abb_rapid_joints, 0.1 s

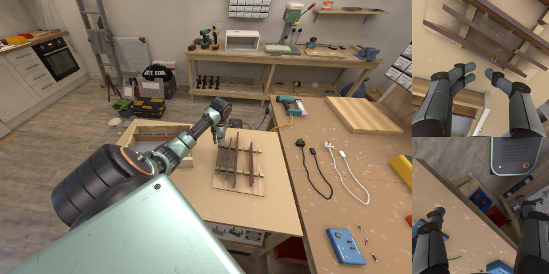R joints -32 6 141 1 -108 -87, 237 -264 61, 1 -7 -100, -1 100 -7, 126, tips 0 -75 146, 12 74 147, -12 74 147. L joints 22 32 88 30 -109 62, 515 432 117, 3 2 -100, -45 -89 -3, 16, tips 0 17 145, 12 -16 146, -12 -16 146. Torso joints 817. Base. Head 49 45. Camera 106 62 721, 46 53 -71, 75 -66 0
T_ROB_R: MoveAbsJ [-32.4,5.7,141.5,0.6,-108.2,-87.3], vmax, fine, tool0;
T_ROB_R: g_MoveTo 126.1;
T_ROB_R: Set_thumb [0.0,-74.9,145.6];
T_ROB_R: Set_index [11.5,73.6,146.7];
T_ROB_R: Set_middle [-11.5,73.6,146.7];
T_ROB_L: MoveAbsJ [22.2,31.5,88.1,29.9,-108.6,61.7], vmax, fine, tool0;
T_ROB_L: g_MoveTo 16.1;
T_ROB_L: Set_thumb [0.0,17.1,145.0];
T_ROB_L: Set_index [11.5,-15.8,146.1];
T_ROB_L: Set_middle [-11.5,-16.4,146.3];
Set_torso [817.3];
Set_base [0.0,0.0,0.0];
Set_head [48.9,45.2];

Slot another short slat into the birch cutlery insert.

T_ROB_R: MoveAbsJ [-32.5,5.8,141.5,0.7,-108.1,-87.2], vmax, fine, tool0;
T_ROB_L: MoveAbsJ [26.4,23.4,85.8,21.5,-111.0,81.4], vmax, fine, tool0;
T_ROB_L: g_MoveTo 16.0;
T_ROB_L: Set_thumb [0.0,16.5,144.9];
T_ROB_L: Set_index [11.5,-15.1,146.0];
T_ROB_L: Set_middle [-11.5,-16.5,146.2];
Set_base [0.0,-0.1,0.0];
